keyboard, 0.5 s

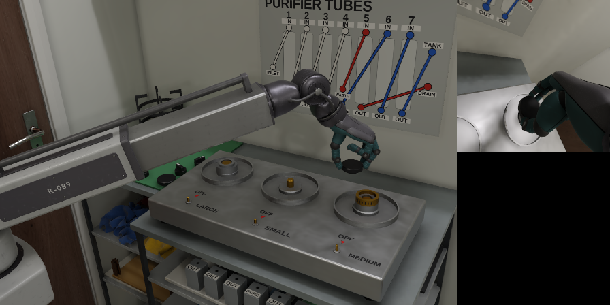R 260 519 973, -1 100 1, 100 1 9, 44, tips 15 15 122, 24 74 123, 6 74 123, -8 29 64, -17 31 56. Base. Camera 706, -3 44 90, 100 7 0

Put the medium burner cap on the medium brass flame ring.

> d30 f31 s39 e1 x15
